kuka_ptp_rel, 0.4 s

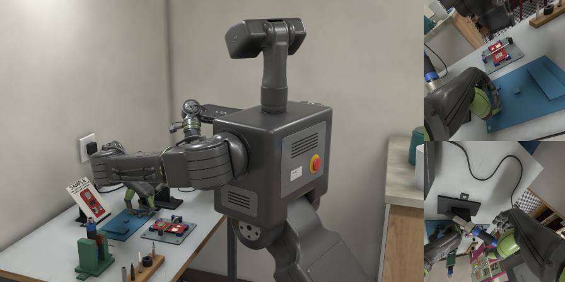R joints 69 38 -63 84 -65 102 -39, 432 -92 129, -30 90 -31, -42 -42 -80, 65, tips 15 7 124, 21 87 126, 4 87 125, -12 87 122, -28 90 109. L joints 77 10 -91 50 113 -101 -112, 467 75 0, -5 14 -99, 91 41 1, 4, tips 18 -32 107, 18 -59 108, 6 -44 70, -9 -40 62, -21 -39 56. Torso joints 343. Base. Camera -571 893 657, 63 -71 -30, -75 -66 -1

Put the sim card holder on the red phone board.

R: PTP_REL {A1 -0.01, A2 0.03, A3 0.01, A4 0.07, A5 0.00, A6 -0.02, A7 0.03}
R: GRIP(64.8)
L: PTP_REL {A1 1.21, A2 0.72, A3 0.99, A4 1.72, A5 0.49, A6 -1.15, A7 1.59}
L: GRIP(0.0)
L: SET_middle({middle_x 0.1, middle_y -0.6, middle_z -3.4})
L: SET_ring({ring_x -0.9, ring_y 0.1, ring_z -2.2})
L: SET_little({little_x -0.4, little_y -0.3, little_z -2.2})
